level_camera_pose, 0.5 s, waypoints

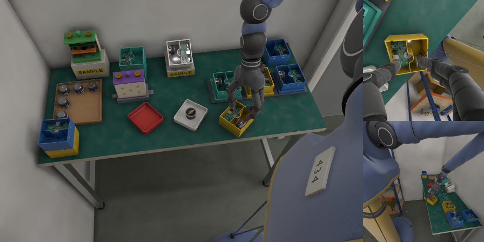R 220 871 580, 4 94 -33, 68 -27 -68, 53, tips 0 -62 176, 15 0 170, -15 27 178. Base. Camera 980, -1 85 52, 100 1 0
R555718395504594467568473432053t500500500i500500500m500500500 B500500500

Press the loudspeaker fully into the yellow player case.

R559718398502599485600500509052
